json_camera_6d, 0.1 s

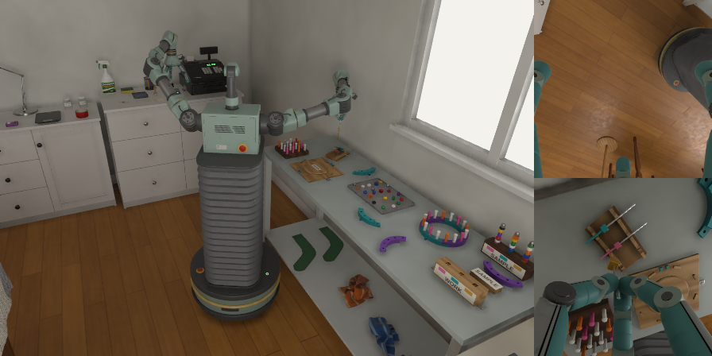R 436 -354 2313, 6 94 34, -33 34 -88, 0, tips 0 -13 146, 4 0 146, -4 2 146. L -560 -589 2357, -2 87 49, 100 4 -4, 142, tips 0 82 147, 71 -41 147, -71 -41 147. Base. Camera 1044, 2 -87 -49
{"right": {"position": [0.436, -0.354, 2.313], "rotation": [0.940, 0.062, -0.335, -0.335, 0.342, -0.878], "gripper": 0.000, "thumb": [0.000, -0.013, 0.146], "index": [0.004, 0.000, 0.146], "middle": [-0.004, 0.002, 0.146]}, "left": {"position": [-0.560, -0.589, 2.357], "rotation": [0.057, -0.484, 0.873, 0.998, 0.043, -0.041], "gripper": 0.142, "thumb": [0.000, 0.082, 0.147], "index": [0.071, -0.041, 0.147], "middle": [-0.071, -0.041, 0.147]}, "base": [0.000, 0.000, 0.000]}

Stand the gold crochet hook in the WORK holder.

{"right": {"position": [0.436, -0.355, 2.313], "rotation": [0.940, 0.062, -0.334, -0.335, 0.342, -0.878], "gripper": 0.000, "thumb": [0.000, -0.007, 0.143], "index": [-0.004, -0.003, 0.142], "middle": [0.004, -0.002, 0.141]}, "left": {"position": [-0.560, -0.589, 2.357], "rotation": [0.057, -0.484, 0.873, 0.998, 0.043, -0.042], "gripper": 0.142, "thumb": [0.000, 0.082, 0.147], "index": [0.071, -0.041, 0.147], "middle": [-0.071, -0.041, 0.147]}, "base": [0.000, 0.000, 0.000]}
